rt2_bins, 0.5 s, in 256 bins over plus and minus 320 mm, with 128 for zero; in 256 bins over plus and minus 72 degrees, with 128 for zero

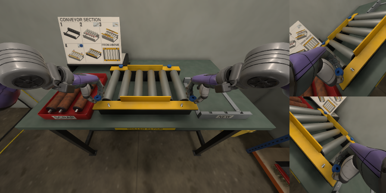R 456 -204 147, -1 -1 -100, 96 29 -1, 20, tips 15 29 124, 24 64 125, 7 64 125, -10 42 56. L 457 199 149, 0 0 -100, -95 30 0, 20, tips 15 -29 124, 24 -64 125, 7 -64 125, -10 -42 56. Base. Head 0 47. Camera 184 0 447, 68 0 -73, 0 -100 0

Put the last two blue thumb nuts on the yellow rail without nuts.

0 127 139 125 128 128 132 242 128 128 128 128 128 128 128 128 128 128 128 128 127 117 124 128 128 125 241 128 128 128 128 128 128 128 128 128 128 128 128 128 128 128 128 128
